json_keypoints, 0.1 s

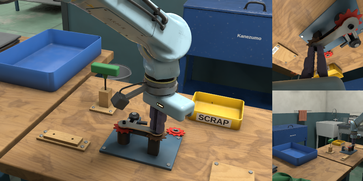R 524 -311 886, 0 1 -100, 46 89 0, 7. Camera -14 -439 1272, 83 27 -48, 33 -94 4
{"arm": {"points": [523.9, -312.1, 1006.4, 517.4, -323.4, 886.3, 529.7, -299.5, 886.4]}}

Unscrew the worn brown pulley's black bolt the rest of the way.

{"arm": {"points": [522.8, -311.4, 1006.4, 522.3, -321.1, 886.4, 522.1, -300.9, 886.4]}}
